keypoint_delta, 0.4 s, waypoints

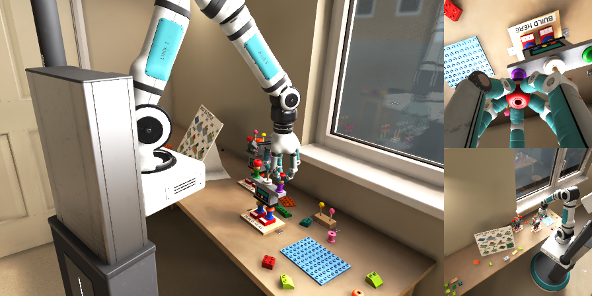R 195 411 857, 5 100 3, 62 -5 78, 23, tips 0 -18 145, 18 -6 145, 12 16 144, -13 16 145, -18 -6 146. Base. Camera 619, 0 35 94, 100 -1 0

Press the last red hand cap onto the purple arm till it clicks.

R499498502506500511488502488t500523485i468512475m481473477r521473476l535511474 B500500500
